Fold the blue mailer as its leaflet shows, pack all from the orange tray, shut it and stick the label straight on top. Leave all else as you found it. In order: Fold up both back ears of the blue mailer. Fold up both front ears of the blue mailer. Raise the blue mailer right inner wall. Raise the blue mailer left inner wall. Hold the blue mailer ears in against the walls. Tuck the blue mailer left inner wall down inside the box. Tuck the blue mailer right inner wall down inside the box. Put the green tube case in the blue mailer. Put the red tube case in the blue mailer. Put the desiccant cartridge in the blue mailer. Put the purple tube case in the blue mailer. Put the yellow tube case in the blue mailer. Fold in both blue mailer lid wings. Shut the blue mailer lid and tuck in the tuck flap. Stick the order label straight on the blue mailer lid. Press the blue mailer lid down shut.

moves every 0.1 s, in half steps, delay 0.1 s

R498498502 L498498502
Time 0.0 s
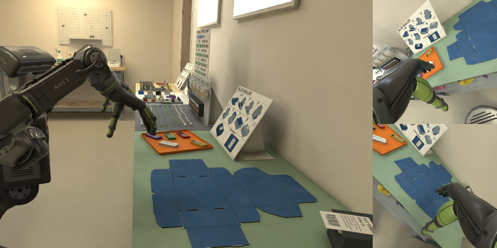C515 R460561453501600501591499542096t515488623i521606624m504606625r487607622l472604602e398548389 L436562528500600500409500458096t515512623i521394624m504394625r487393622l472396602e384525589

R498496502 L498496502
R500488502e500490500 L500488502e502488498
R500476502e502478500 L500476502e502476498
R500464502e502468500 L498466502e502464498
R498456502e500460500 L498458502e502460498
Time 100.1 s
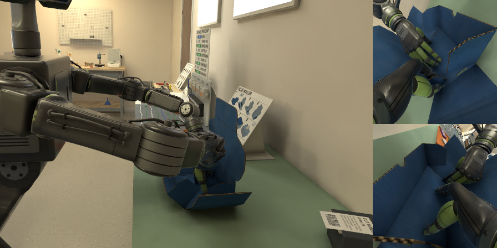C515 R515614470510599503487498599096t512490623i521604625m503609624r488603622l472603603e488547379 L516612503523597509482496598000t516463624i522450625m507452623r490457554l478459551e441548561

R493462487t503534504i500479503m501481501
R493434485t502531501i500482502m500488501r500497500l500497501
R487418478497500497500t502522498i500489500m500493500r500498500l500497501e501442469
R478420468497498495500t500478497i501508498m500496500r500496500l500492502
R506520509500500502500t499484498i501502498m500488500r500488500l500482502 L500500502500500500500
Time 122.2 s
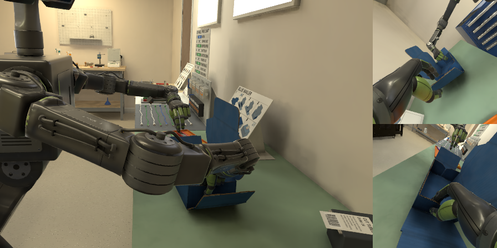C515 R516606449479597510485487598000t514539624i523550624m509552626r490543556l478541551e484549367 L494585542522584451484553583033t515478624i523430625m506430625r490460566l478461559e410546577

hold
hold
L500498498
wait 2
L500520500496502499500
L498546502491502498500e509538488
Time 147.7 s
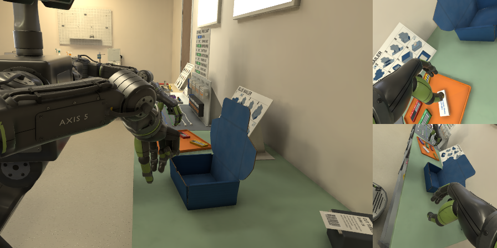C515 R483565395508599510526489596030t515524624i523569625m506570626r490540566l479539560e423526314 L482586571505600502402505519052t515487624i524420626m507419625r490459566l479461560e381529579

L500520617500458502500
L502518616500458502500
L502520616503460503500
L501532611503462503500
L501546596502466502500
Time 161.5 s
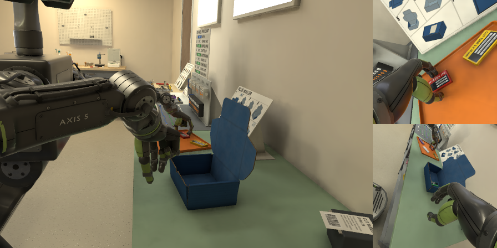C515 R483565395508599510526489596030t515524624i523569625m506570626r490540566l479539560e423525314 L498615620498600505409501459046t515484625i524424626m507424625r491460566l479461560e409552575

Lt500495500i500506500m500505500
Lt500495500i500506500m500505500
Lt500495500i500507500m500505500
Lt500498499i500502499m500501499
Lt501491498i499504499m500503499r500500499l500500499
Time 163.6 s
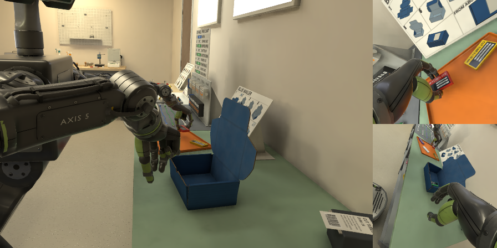C515 R483565396508599510526489596030t515524624i523569625m506570626r490540566l479539560e423526314 L498598614500600506405501468035t515480624i524430626m507430625r490458556l478458551e404545578

L493450379500556500500
L492472358500564500500
L491480354500568500500
L491484352500568500500
L491482354500568500500
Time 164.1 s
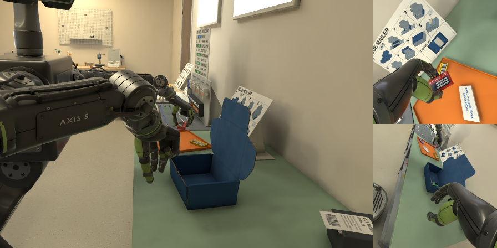C515 R483565395508599510526489596030t515524624i523569625m506570626r490540566l479539560e423526314 L496592577503600506404501526035t515480624i524430626m507430625r490457556l478458551e396541579

L491484352500568502500
L493484352498568500500e532512495
L497484353498566500500e545516492
L501486354498562500500
L512490354498554500500
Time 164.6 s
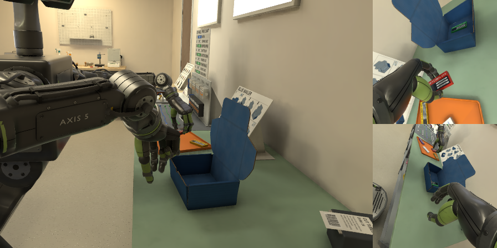C515 R483565395508599510526489596030t515524624i523569625m506570626r490540566l479539560e423526314 L496588542505600503431501573035t514480624i524430626m507430625r490457556l478458551e406545577

L521490358498546500500
L529494358500540500500
L538496360500534500500
L542498361498530500500e606522435
L541502367498528500500e600514428
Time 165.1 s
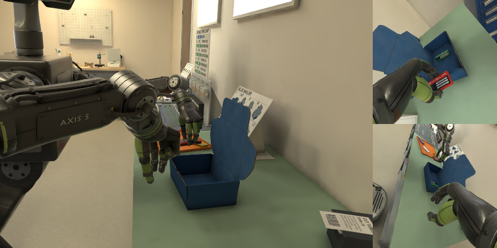C515 R483565395508599510526489596030t515524624i523569625m506570626r490540566l479539560e423526314 L505587504505600501462501592035t514480624i524430626m507430625r490457556l478458551e433554565

L534524388500522498500e577516433
L525550412500518498500
L515572449498510498500
L504582483498504498500
L498582500
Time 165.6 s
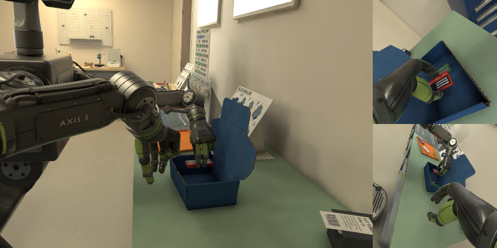C515 R483565395508599510526489596030t515524624i523569625m506570626r490540566l479539560e422525314 L511604484505600500475501597035t514480624i524430626m507430625r490457556l478458551e444561552

L498574502
L498556502
L498536502
L498516502
hold
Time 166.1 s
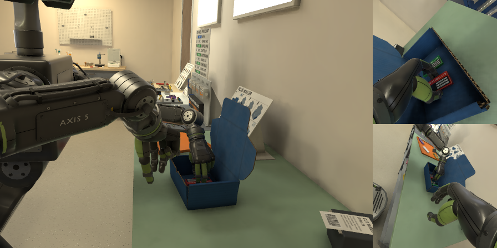C515 R483565395508599510526488596030t515524624i523569625m506570626r490540566l479539560e422525314 L512615484505600499475502597035t514480624i524430626m507430625r490457556l478458551e442567550

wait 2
Lt501490499i499505499m500504499
Lt500501500i500501500m500501500
Lt500502500i500498500m500498500
Lt500504500i500496500m500496500
Lt500510500i500487500m500489500r500501502l500501501
Lt501513500i500487500m500489500r501503503l500500503
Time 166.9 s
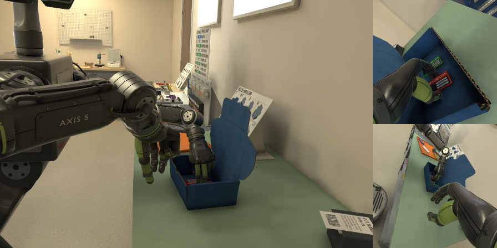C515 R483565395508599510526488596030t515524624i523569625m506570626r490540566l479539560e423525314 L512615484505600500475502597043t514483624i524424626m507424625r490458556l478459551e442567550

Lt501513500i500492500r500502506l501502505
Lt501510499i500498499r500501504l501501503
Lt501507499r500500503l501502504
Lr500500502
L497488503t501503500m500501500r500500502
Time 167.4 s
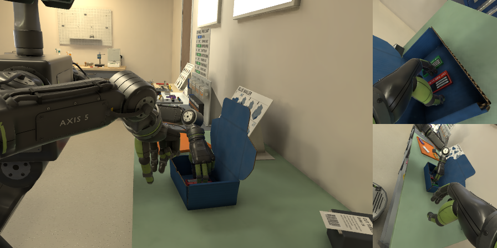C515 R483565395508599510526488596030t515524624i523569625m506570626r490540566l479539560e423525314 L512615484505600500475502597063t515495624i524417625m507416625r490460562l479461557e442567550

L496464501t501501500r500500502l500500502
L496432501500500500500t500495501r500500502
L494406501t499494501r500500502
L488396519500492500500t499495501
L479404552500478500500t500497500e473454551
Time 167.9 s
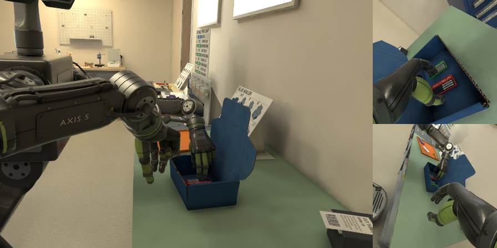C515 R483565395508599510526488596030t515524624i523569625m506570626r490540566l479539560e422525314 L511597485505600500473501596059t515491625i524416625m507417625r490460566l478461559e444560553

L468434592500462500500e440460571
L458468622498448500500e408470581
L454492638498442500500
L454498640500438500500
L455502635500434502500
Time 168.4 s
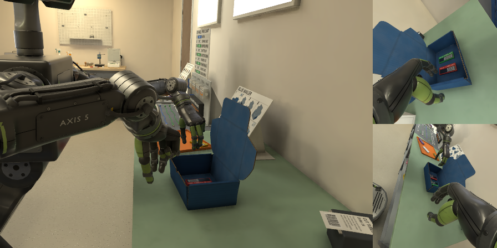C515 R483565395508599510526488596030t515524624i523569625m506570626r490540566l479539560e423526314 L502588513505600502436502577058t515490624i524416625m507417625r490460566l478461559e418551573

L460508628500430502500
L465512615500428500500
L469516599500428500500
L474518586500426500500
L479522577498426500500
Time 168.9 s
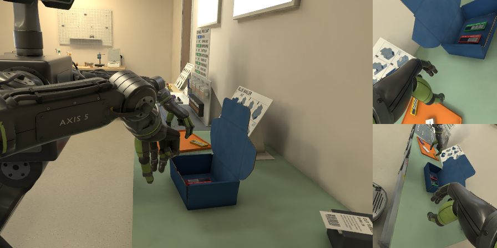C515 R483565395508599510526489596030t515524624i523569625m506570626r490540566l479539560e423526314 L492592545503600505402502522058t515490624i524416625m507417625r490460566l478461559e396542579

L480524572498426500500
L480524574500424502500
L480522572500424502500
L480524572500426500500
L482524574500426500500
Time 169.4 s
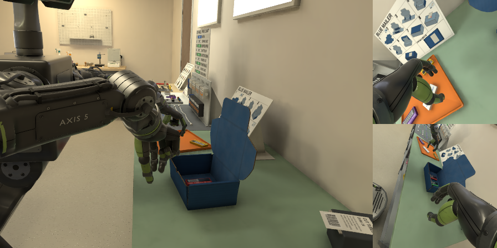C515 R483565395508599510526489596030t515524624i523569625m506570626r490540566l479539560e423526314 L485599567499600505415502448058t515490624i524416625m507417625r490460566l478461559e393541579

L482524574498424500500
L482522566498432500500e522512497
L485518551500448502500e519514496
L491508531500466502500e516512496
L494504512
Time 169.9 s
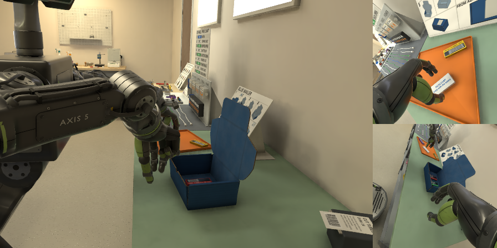C515 R483565395508599510526489596030t515524624i523569625m506570626r490540566l479539560e423525314 L481604581496600504451501413058t515490624i524416625m507417625r490460566l478461559e397545578

hold
hold
L498518500i500501500
L497538503
L495544503
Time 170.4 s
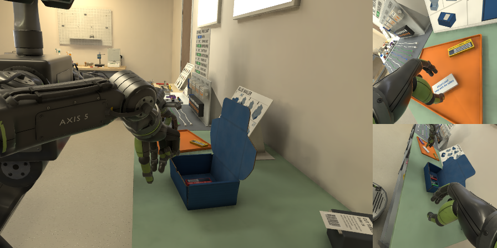C515 R483565395508599510526489596030t515524624i523569625m506570626r490540566l479539560e423525314 L481607582496600504454501411058t515490624i524417625m507417625r490460566l478461559e397546578

L497538503
L498530502
L498520500
L498510498
Lt500499500
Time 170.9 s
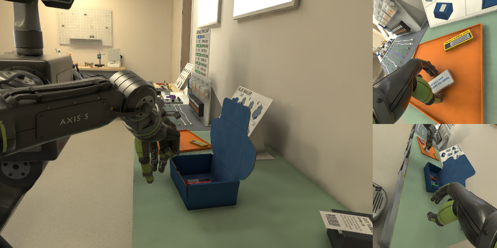C515 R483565395508599510526489596030t515524624i523569625m506570626r490540566l479539560e423525314 L481615583496600503454501411057t515490624i524417625m507417625r490460566l478461559e397549578

hold
hold
L498502500t500495500i500506500m500505500
L498498500
L498496500i500505500m500505500
Lt500495500i500505500m500505500
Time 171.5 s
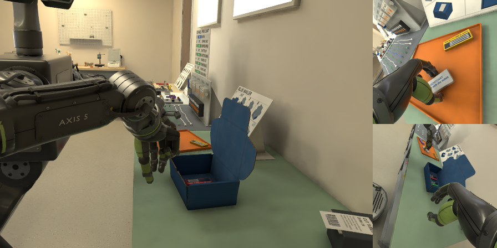C515 R483565395508599510526489596030t515524624i523569625m506570626r490540566l479539560e423526314 L481615583495600503454501411049t515486624i524422625m507421625r490460566l478461559e397549578

Lt500496500m500505500
Lt500496500i500505500m500505500
Lt500496500i500504500m500505500
Lt500496500i500504500m500505500
Lt500501500i500499500m500502500
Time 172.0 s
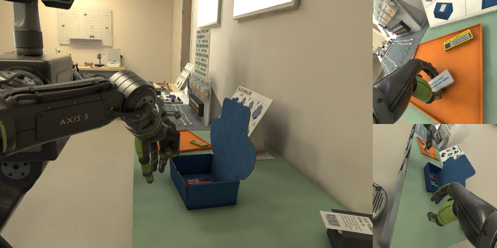C515 R483565395508599510526489596030t515524624i523569625m506570626r490540566l479539560e423525314 L481615583496600504454501411037t515481624i524429625m507429626r490460566l478461559e397548578

L498498500t501494499i499502500m500503499
Lt501487498i499505499m499505498r500500497l501500498
Lt501481496i499508498m499507497
L498494500t501483496m500508497r500500497l501499497
L498476498t501483496i499509498m500509497r500500497
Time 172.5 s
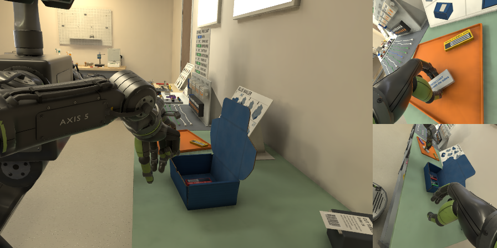C515 R483565395508599510526489596030t515524624i523569625m506570626r490540566l479539560e423525314 L480614583495600504454501411035t515479624i524429625m506429625r490460563l479461557e397548578

L499450496r500500497l501500498
L503422487502512500500r500500497l500500498
L506406474502526500500r500500497l500500498
L510424453500546500500
L514456435500564500500r500499498l500499498
